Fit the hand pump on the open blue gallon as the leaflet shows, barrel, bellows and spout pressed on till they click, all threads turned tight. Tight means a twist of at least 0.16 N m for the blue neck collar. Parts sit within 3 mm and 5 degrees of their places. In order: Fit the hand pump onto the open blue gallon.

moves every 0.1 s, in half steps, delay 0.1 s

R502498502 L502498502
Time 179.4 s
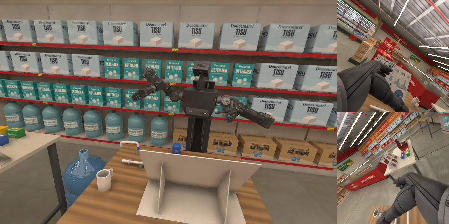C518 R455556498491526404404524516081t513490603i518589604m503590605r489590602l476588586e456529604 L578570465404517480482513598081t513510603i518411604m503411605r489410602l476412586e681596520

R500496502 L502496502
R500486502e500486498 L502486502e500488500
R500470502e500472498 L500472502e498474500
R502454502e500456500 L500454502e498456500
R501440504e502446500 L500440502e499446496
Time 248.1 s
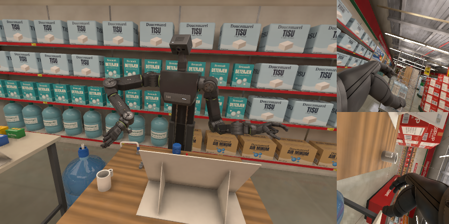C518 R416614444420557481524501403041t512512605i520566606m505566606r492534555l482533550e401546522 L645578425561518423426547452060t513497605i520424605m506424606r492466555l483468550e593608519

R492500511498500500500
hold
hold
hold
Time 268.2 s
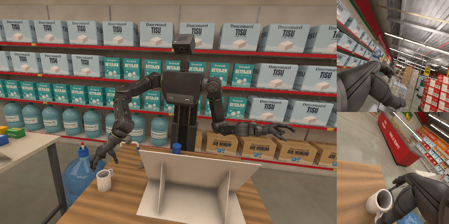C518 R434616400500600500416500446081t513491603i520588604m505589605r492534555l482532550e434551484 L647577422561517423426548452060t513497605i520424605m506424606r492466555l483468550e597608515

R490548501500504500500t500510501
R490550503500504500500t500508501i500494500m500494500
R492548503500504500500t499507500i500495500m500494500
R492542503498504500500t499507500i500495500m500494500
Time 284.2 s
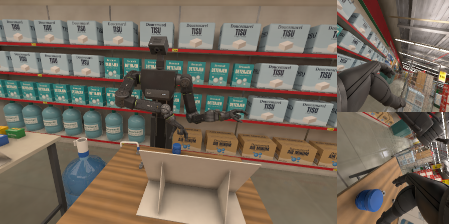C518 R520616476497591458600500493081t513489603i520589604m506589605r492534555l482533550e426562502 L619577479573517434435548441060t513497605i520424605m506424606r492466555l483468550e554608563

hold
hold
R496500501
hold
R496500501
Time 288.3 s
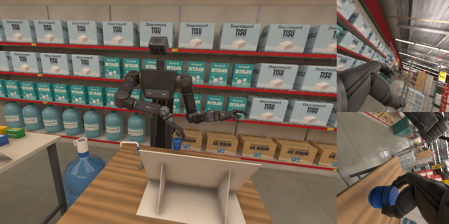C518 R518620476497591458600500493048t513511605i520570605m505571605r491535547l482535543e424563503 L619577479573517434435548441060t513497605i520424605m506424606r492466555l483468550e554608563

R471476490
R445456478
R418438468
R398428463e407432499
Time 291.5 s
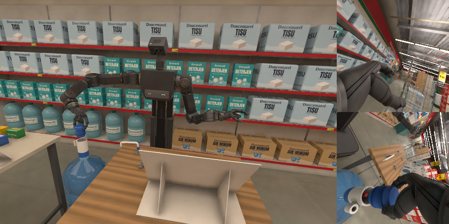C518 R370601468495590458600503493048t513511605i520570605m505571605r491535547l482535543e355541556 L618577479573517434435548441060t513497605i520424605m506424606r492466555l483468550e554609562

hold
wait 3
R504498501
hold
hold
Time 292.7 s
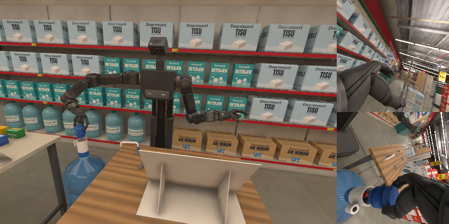C518 R370602468495590457600503493048t513511605i520570605m505571605r491535547l482535543e355541556 L618577479573517434435548441060t513497605i520424605m506424606r492466555l483468550e554609562

R504522503
R504520503
R502518502
R502518502
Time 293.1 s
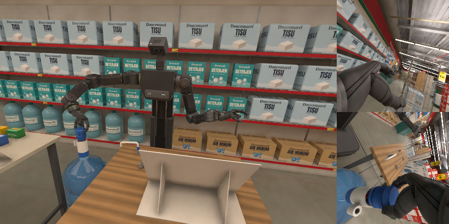C518 R370606468495590457600503493048t513511605i520570605m505571605r491535547l482535543e355543556 L618577479573517434435548441060t513497605i520424605m506424606r492466555l483468550e554609562

R502516502
R502510502
R502506502500500502500
hold
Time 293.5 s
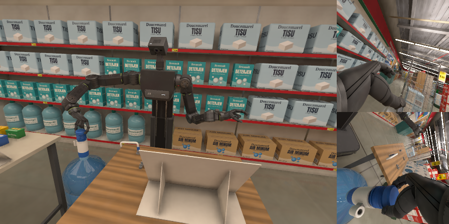C518 R370609468495590457600503493048t513511605i520570605m505571605r491535547l482535543e355544555 L618577479573517434435548441060t513497605i520424605m506424606r492466555l483468550e554609562

hold
hold
R502500502
R502504500
R502508500
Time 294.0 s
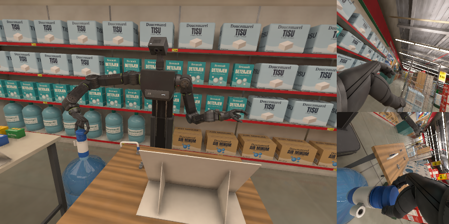C518 R370609468494590457600503493048t513511605i520570605m505571605r491535547l482535543e355544555 L618577479573517434435548441060t513497605i520424605m506424606r492466555l483468550e554609562

R502510500
R500512500
R500512500
R500516498
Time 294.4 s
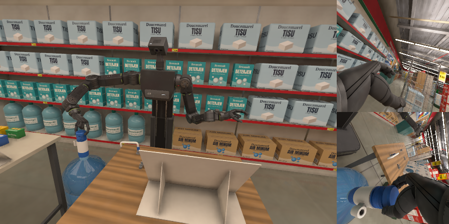C518 R370610468494590457600503493048t512510604i520570605m505571605r491535547l482535543e356544555 L618577479573517434435548441060t513497605i520424605m506424606r492466555l483468550e554609562

R500520498500500500500
R499524496
R499528496
hold
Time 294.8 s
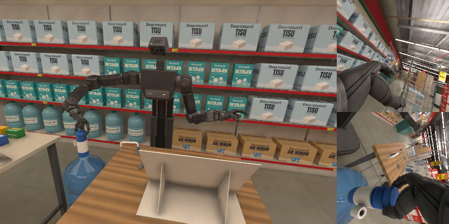C518 R371611468494590456600503493048t511510604i519569605m504570605r491535547l482535543e356545554 L619577479573517433435547441060t513497605i520424605m506424606r492466555l483468550e554609562

hold
hold
R499518496
R498510498
R498502500
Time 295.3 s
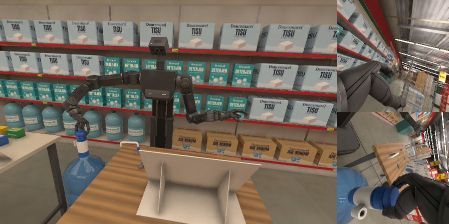C518 R371611468494590456600503492048t511509604i519569605m504570604r491535547l482535543e356545554 L619577480573517433435547441060t513497605i520424605m506424606r492466555l483468550e554609562

R498496500
R500492500
R500490502
hold
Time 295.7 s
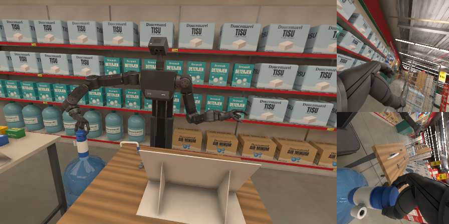C518 R371611468494590457600503493048t512509604i520569605m505570604r491535547l482535543e356545555 L618577479573517434435548441060t513497605i520424605m506424606r492466555l483468550e554609562

hold
R502492502
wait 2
Rt501524495i499488499m500488498
R502494502t499500500i500499500m500499500
R502496502t500499500i500501500m500501500
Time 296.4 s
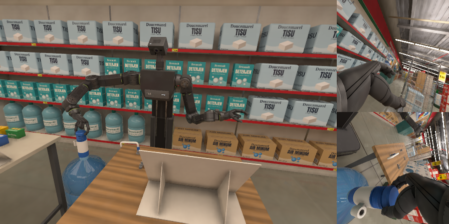C518 R370610468494590457600503493049t513509604i521570605m505571605r491535547l482535543e356545555 L618577479573517434435548441060t513497605i520424605m506424606r492466555l483468550e554609562

Rt500499500i499501500m500501500
R502492502t500499500i499502500m500502500
R502482502t500498500i499502500m500502500
R502460502t500491499i500508500m500508500r500500502l500500501e497480506
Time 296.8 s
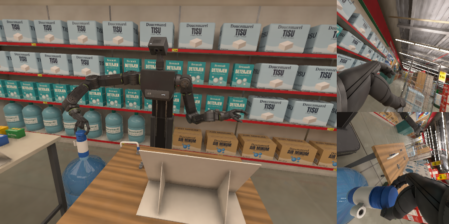C518 R370609468494590457600503493055t513506604i520573605m505573605r491535547l482535543e356544555 L618577479573517434435548441060t513497605i520424605m506424606r492466555l483468550e554609562

R502440502t500488499i500513500m500513500r500499503l501498503
R502436502t500486499i500512500m500515500r500499506l500498505
R502444502m500510500l500499503
R500464502i500504499
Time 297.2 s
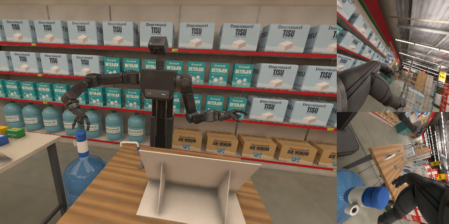C518 R370601468494590457600503493081t513493604i520587605m505587605r491534551l482533547e355541557 L618577479573517434435548441060t513497605i520424605m506424606r492466555l483468550e554608562

Ri500501500m500501500r500500502l500500501
Rm500499500r500500502
hold
Rl501500501
Rr500500501l501500501
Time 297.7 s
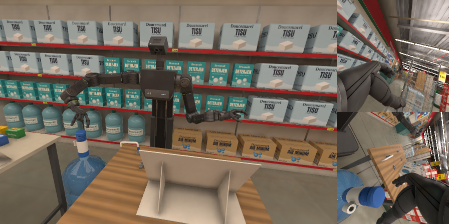C518 R370598468494590457600503493081t513490603i520588605m505589605r491534555l482533549e355540557 L618577479573517434435548441060t513497605i520424605m506424606r492466555l483468550e554608562

R510496501502504500500t500510501i500494500m500494500l501500502
R520492503504512499500t500515501i500488500m500489500l500500501
R542486502510526497500t500515501i500488500m500488500
R570480504517542496500t500512500i500488500m500488500
R598478504523554493500t500506500m500488500
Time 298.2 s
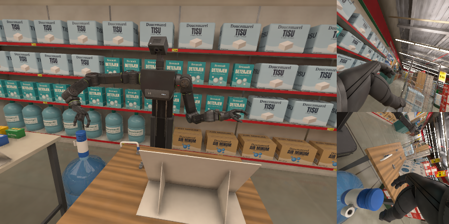C518 R373597468492591459599503487062t513503605i520577605m505579605r491534555l482533550e354539558 L618577479573517434435548441060t513497605i520424605m506424606r492466555l483468550e554608562

R622476506526562490500t500506500i500494500m500490500
R637478506524566487500t500504500i500495500m500495500e503478476
R643482507522566485500t500505500i500498500e510480461
R646488507521564483500t501518497i499491499m500493498r500500498l500500499e513482449
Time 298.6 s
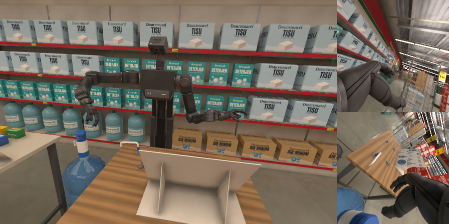C518 R392594469485596478588503453043t513512605i520567605m505567605r491534555l482533550e355536556 L618577479573517434435548441060t513497605i520424605m506424606r492466555l483468550e554608562

R646492509519560481500t500501500i500499500m500498500r500499500l501500500e519486438
R646498509517560478500
R646502509515560478500m500503501r500500501
R642510509514562476500i500501500
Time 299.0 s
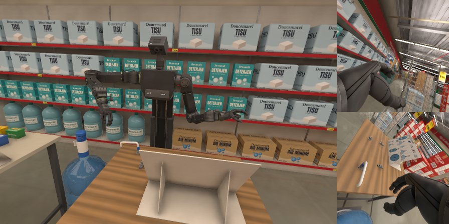C518 R416593471489599494568503427037t513516604i520565605m505564605r492533555l482533550e359534545 L618577479573517434435548441060t513497605i520424605m506424606r492466555l483468550e554608562

R638518510512566473500
R628526511510568471500
R614534509509568469500
R594538508506562471500
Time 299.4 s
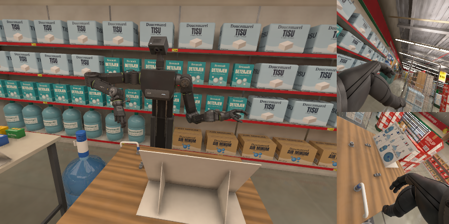C518 R436596472500600502542502409040t513513605i520566605m505566605r492534556l483533550e364538534 L618577479573517434435548441060t513497605i520424605m506424606r492466555l483468550e554608562

R570540506503554476500
R553546508501548480500e535554469
R545562509499546480500e536564477
R535568507499544480500e532566487
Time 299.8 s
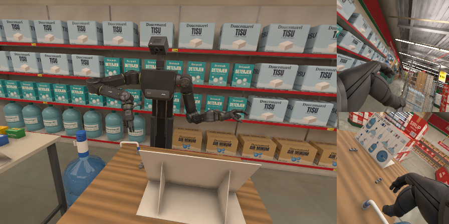C518 R449603473515599503512501401040t513513605i520566605m505566605r492534556l483533550e371547526 L619577479573517434435548441060t513497605i520424605m506424606r492466555l483468550e554608562

R523566505499538482500
R512550504498528488500
hold
hold
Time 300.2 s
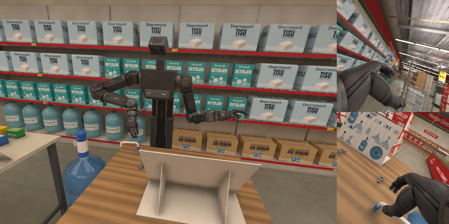C518 R454614473525597498489500401040t513513605i520566605m505566605r492534556l483533550e376558525 L619577479573517434435548441060t513497605i520424605m506424606r492466555l483468550e554608563

R500504502
hold
R500500502
R500502502t500503500i500497500m500497500
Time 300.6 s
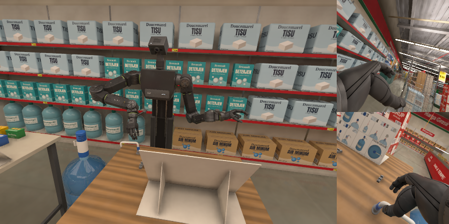C518 R455615473526597497487500401040t513513605i520566605m505566605r492534556l483533550e376559525 L619577479573517434435548441060t513497605i520424605m506424606r492466555l483468550e554608563

R502518502t500506500i500495500m500495500
R502538502m500495500
R502552502t500505500i500495500m500495500
R504556503500502500500t500504500i500495500m500495500
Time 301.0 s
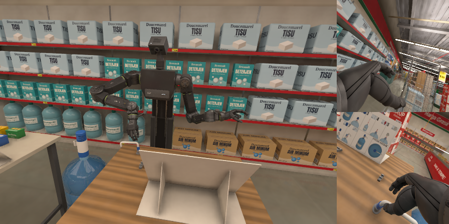C518 R455619473526597497487500401029t513519605i520560605m505560605r492534556l483533550e377562525 L619577479573517434435548441060t513497605i520424605m506424606r492466555l483468550e554608563

R504554501t500504500m500495500e514526500
R502548500t500504500i500495500m500495500
R502538500t500505500i500495500m500495500
R502528502i500495500m500495500
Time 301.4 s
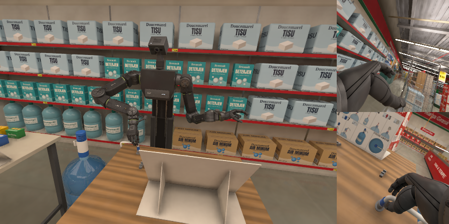C518 R455627473526597497486500401020t513523605i520555605m505555605r492534556l483533550e379565525 L619577479573517434435548441060t513497605i520424605m506424606r492466555l483468550e554608563

Rt500505500i500495500m500495500
Rt500505500i500495500m500495500
Rt500505500i500495500m500495500
Rt500505500i500495500m500495500
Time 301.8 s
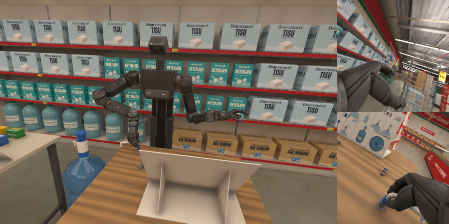C518 R456629473526597497486500401008t513528605i520549606m505548605r492534555l483533550e380567526 L619577479573517434435548441060t513497605i520424605m506424606r492466555l483468550e554608563

Rt500500499i500499500m500495500
Rt500503499i499498499m500499499
Rt500508497i499496498m500498498r500500499
R500498502t501513496i499494498m500497497r500500498l500500498
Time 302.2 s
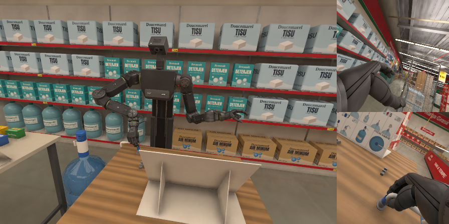C518 R455629473526597497486500401007t513528605i520548606m505546606r492534555l483533550e380567526 L619577479573517434435548441060t513497605i520424605m506424606r492466555l483468550e554608562

R500488502r500500498
R500474502t501511497r500500498
R500454502t501510497m499496498r500500498l501500498
R500440502m499495498r500500498
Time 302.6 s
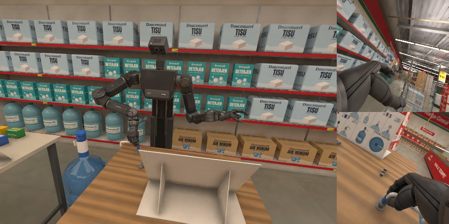C518 R455627473526597497486500401005t513530604i521548606m506547605r492534553l482533548e379566526 L619577479573517434435548441060t513497605i520424605m506424606r492466555l483468550e554608562

R500440502e489468492
R500448502m500496499r500500498l500500498e491470493
R500466502
hold
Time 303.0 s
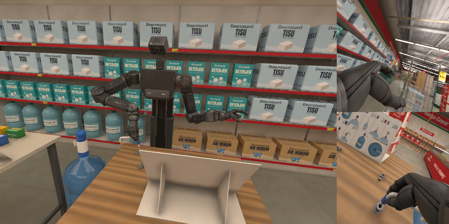C518 R456618473526597496486500401004t513531604i521548606m505545605r492534551l482533545e377561524 L619577479573517434435548441060t513497605i520424605m506424606r492466555l483468550e554608563

Ri498493497r500500498l500501498
hold
hold
hold
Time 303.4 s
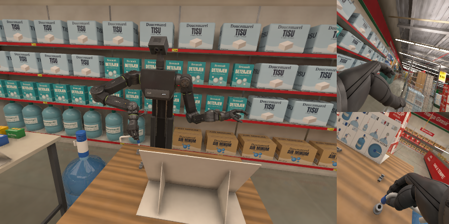C518 R455617473526597497486500401004t513530604i521548605m505545605r492533549l482534544e377560524 L619577479573517434435548441060t513497605i520424605m506424606r492466555l483468550e554608563

Ri498493498r500501499l500501499
hold
R498500502
hold
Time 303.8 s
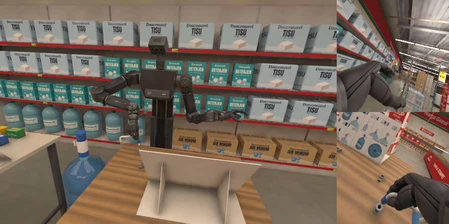C518 R455617473526597497486500401004t513530604i520548606m505545605r492534548l482535543e377560524 L619577479573517434435548441060t513497605i520424605m506424606r492466555l483468550e554608563

Rm500497498r500501499
hold
hold
R492486503
R483468504
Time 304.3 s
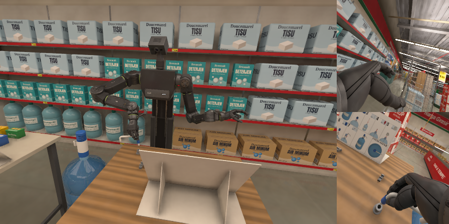C518 R455617473526597497486500401004t513530604i520548606m505545605r492535547l482535543e377560524 L619577479573517434435548441060t513497605i520424605m506424606r492466555l483468550e554608563

R467438501500500502500
R451414501499502504500
R434398498e451430531
R419394500499502506500e445422543
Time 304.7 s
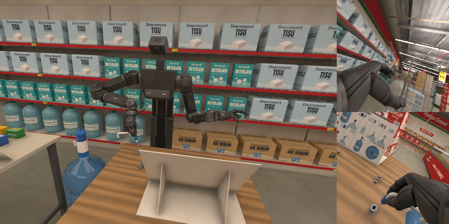C518 R450608473525597496485500401004t513530604i520548606m505545605r492535547l482535543e371553528 L619577479573517434435548441060t513497605i520424605m506424606r492466555l483468550e554608563

R405400498
R393410499499502506500
R381424499499502506500
R375438498499502506500
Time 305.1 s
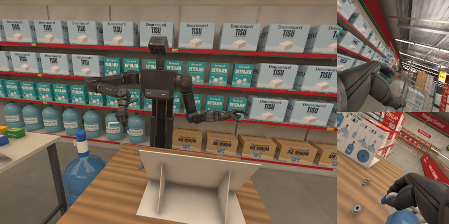C518 R437594472522597495485499401004t513530604i520548606m505545605r492535547l482535543e364544535 L619577479573517434435548441060t513497605i520424605m506424606r492466555l483468550e554608563

R369456499
R365470498501502504500
R361482498499502506500
R361490498499502506500
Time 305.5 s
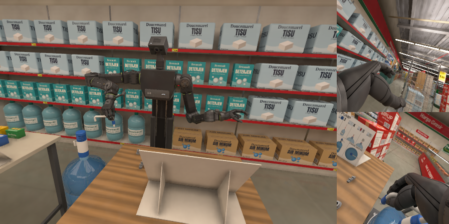C518 R416586472520598495484498401004t513530604i520548606m505545605r492535547l482535543e357539550 L618577479573517434435548441060t513497605i520424605m506424606r492466555l483468550e554608563

R359496498499502506500
R359502498t502509497m500498499r499501500
R359504498499502504500
R361506498499502506500
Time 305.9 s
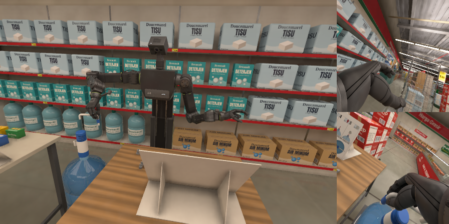C518 R393585471517598495483498401004t513530604i520548606m505545605r492535547l482535543e354537563 L618577479573517434435548441060t513497605i520424605m506424606r492466555l483468550e554608562

R363510498499504506500
R369518499499504508500
R385536499
R409558499499502508500e498504498
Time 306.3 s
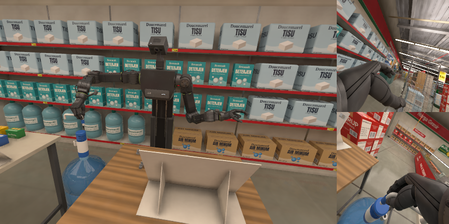C518 R368587470514599495482497402004t513530604i520548606m505546605r491536547l482535543e353537569 L618577479573517434435548441060t513497605i520424605m506424606r492466555l483468550e554608562

R439584499e502510488
R464602501499502506500e503516482
R484594502e503518480
R495574503499502504500
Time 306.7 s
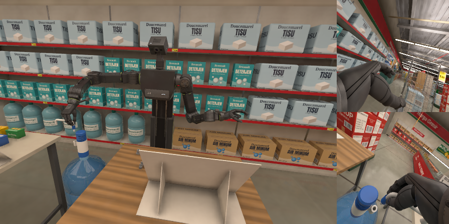C518 R358601470512599494481497402004t513530604i520548606m505546605r491536547l482535543e353539567 L618577479573517434435548441060t513497605i520424605m506424606r492466555l483468550e554608562

R502544502
hold
hold
hold
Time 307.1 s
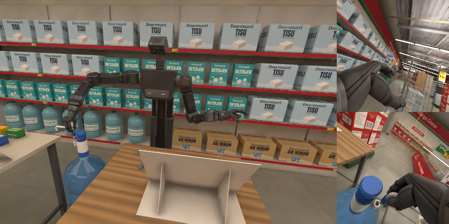C518 R357608470510599494480496402004t513530604i520548606m505546605r491536547l482535543e353540566 L618577479573517434435548441060t513497605i520424605m506424606r492466555l483468550e554608562

hold
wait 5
R508502499498498500500
R512510498496496497500
R514514498
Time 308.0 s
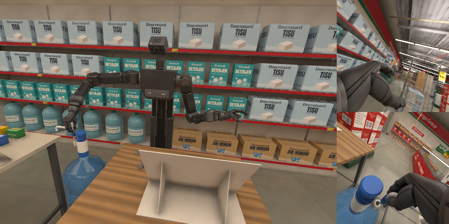C518 R358609470510599494481496402004t513530604i520548606m505546605r491536547l482535543e353541566 L618577479573517434435548441060t513497605i520424605m506424606r492466555l483468550e554608562

R510516499
R506516501
R504518501
R502520502
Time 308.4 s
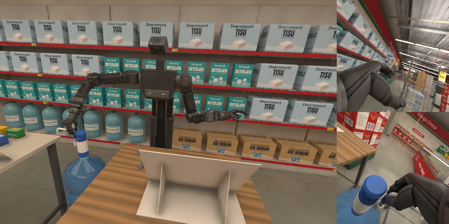C518 R359612469511599493482495402004t513530604i520548606m505546605r491536547l482535543e354542565 L618577479573517434435548441060t513497605i520424605m506424606r492466555l483468550e554608562

R502522502
hold
R502508502
hold
